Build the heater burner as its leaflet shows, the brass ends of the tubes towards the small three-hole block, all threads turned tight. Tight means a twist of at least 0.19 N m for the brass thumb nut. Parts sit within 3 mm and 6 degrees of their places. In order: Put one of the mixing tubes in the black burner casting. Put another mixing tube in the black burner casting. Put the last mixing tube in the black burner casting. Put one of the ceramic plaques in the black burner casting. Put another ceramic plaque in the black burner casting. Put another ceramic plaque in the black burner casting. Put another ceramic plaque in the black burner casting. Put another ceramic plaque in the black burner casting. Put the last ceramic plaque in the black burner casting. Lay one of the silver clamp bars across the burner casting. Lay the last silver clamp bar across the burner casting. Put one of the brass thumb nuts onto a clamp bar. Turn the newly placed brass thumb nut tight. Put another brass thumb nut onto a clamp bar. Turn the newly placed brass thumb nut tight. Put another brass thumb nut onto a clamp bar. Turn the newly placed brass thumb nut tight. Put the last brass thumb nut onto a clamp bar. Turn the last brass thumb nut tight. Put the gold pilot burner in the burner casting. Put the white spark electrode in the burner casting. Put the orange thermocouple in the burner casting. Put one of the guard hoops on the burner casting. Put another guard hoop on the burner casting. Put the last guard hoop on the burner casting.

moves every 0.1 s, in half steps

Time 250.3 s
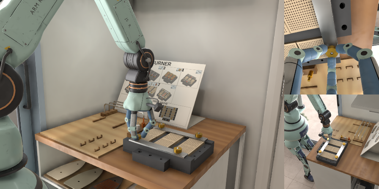C514 R499581455500600500401500488019t500482646i516509646m485509645e459450421

R500500500500620500500
R500500500500620500500
R500500500500620500500
R500500500500618500500
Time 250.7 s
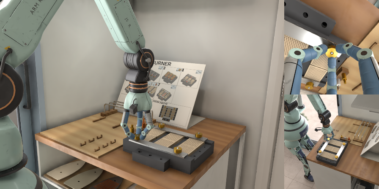C514 R499582455500600500429500571019t500482646i516508646m486509645e459450421

R500500500500618500500
R500500500500620500500t500506497i489496495m508494496
R500500500500620500500
R502500501500620500500
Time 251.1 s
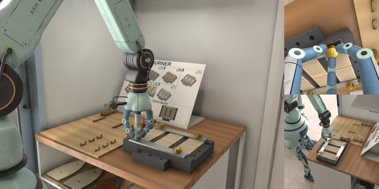C514 R499582455500600500511500599019t500482646i516509646m485508645e459450421

R502500501500620500500
R500500500500620500500
R500500500502620501500
R502500501502618501500
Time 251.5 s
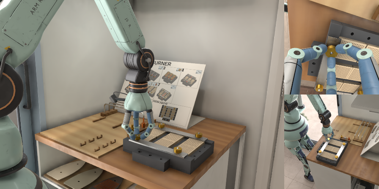C514 R499582455500600500585500553019t500481646i515508645m485508645e459450421

R502500501500620500500
R500500500500620500500
R500500500500620500500
R502500501500618500500
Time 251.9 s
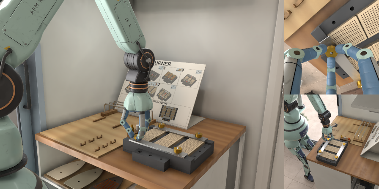C514 R499582455500600500594500467019t500481646i515508645m485508645e459450421

R502500501500618500500
R502500501500620500500i491497496m509497496
R502500501500620500500
R502500501500618500500
